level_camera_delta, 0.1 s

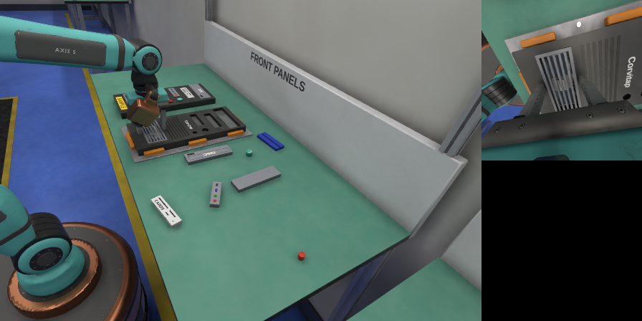R -249 482 777, 0 100 0, 88 0 48, 67. Camera 525, 5 61 79, 100 -8 0

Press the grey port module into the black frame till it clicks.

R500499499
